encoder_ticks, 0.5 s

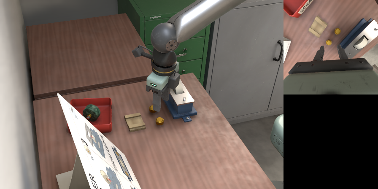R joints 47 24 43 102 -23 62 -129, 514 -125 82, 0 -7 -100, -72 -69 5, 44. Torso joints 362. Camera 807 679 774, -22 -76 -61, -96 28 0
2582,2322,2539,3211,1783,2748,584,44,362

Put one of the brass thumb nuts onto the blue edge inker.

2599,2365,2550,3223,1790,2710,520,44,362
